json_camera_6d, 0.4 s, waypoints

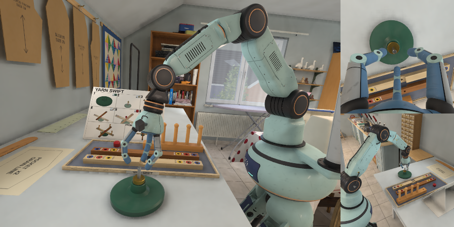R -90 140 492, -25 97 3, -76 -22 61, 53, tips 0 -35 147, 30 17 146, -30 17 147. Base. Camera 1212, 8 -97 -22
{"arm": {"position": [-0.090, 0.140, 0.492], "rotation": [-0.601, -0.127, -0.789, -0.760, -0.216, 0.613], "gripper": 0.053, "thumb": [0.000, -0.035, 0.147], "index": [0.030, 0.017, 0.146], "middle": [-0.030, 0.017, 0.147]}, "base": [0.000, 0.000, 0.000]}

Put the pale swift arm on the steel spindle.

{"arm": {"position": [-0.079, 0.146, 0.570], "rotation": [-0.781, -0.424, -0.459, -0.450, -0.129, 0.884], "gripper": 0.053, "thumb": [0.000, -0.035, 0.147], "index": [0.030, 0.017, 0.146], "middle": [-0.030, 0.017, 0.146]}, "base": [0.000, 0.000, 0.000]}
